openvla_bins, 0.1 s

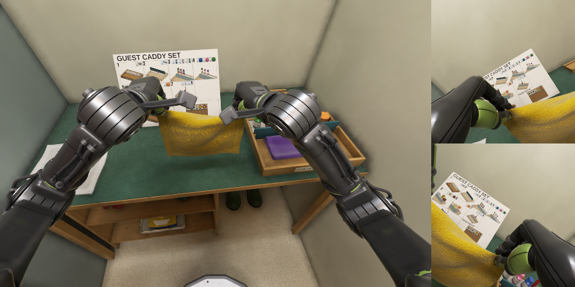R 56 -87 522, -20 29 93, -16 -95 26, 1, tips 15 35 125, 20 51 126, 4 51 126, -13 46 122, -28 49 109. L -132 -87 486, 7 27 96, 17 95 -28, 1, tips 16 -38 126, 22 -54 127, 4 -53 126, -13 -47 122, -27 -49 109. Base. Head 0 48. Camera 600, 0 -67 -75

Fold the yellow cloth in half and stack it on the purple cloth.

128 128 128 128 128 128 0 128 128 128 128 128 128 128 128 128 128 128 128 128 128 128 128 128 128 128 128 128 0 128 128 128 128 128 128 128 128 128 128 128 128 128 128 128 128 128 128 128 128
